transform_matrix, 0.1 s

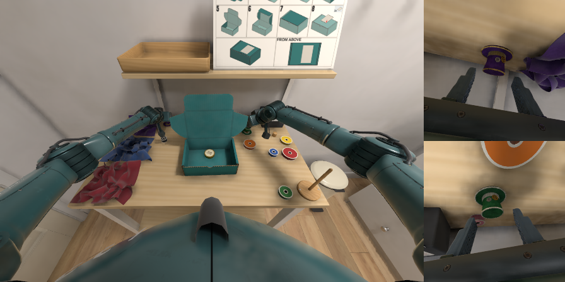R 685 -194 56, 55 22 -80, -38 92 -1, 61. L 751 260 52, 77 2 -64, -3 100 0, 60. Base. Head 0 46. Camera 109 0 528, 70 0 -72, 0 -100 0
right matrix: -0.741 -0.381 0.553 0.685 -0.313 0.925 0.217 -0.194 -0.594 -0.013 -0.804 0.056; gripper: 0.061
left matrix: -0.639 -0.031 0.769 0.751 -0.020 1.000 0.023 0.260 -0.769 -0.001 -0.639 0.052; gripper: 0.060
base: 0.000 0.000 0.000
head: -0.001 0.799

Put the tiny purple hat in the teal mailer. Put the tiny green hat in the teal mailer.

right matrix: -0.740 -0.380 0.555 0.694 -0.313 0.925 0.216 -0.191 -0.595 -0.014 -0.803 0.039
left matrix: -0.637 -0.031 0.770 0.763 -0.019 1.000 0.025 0.260 -0.770 0.002 -0.638 0.038
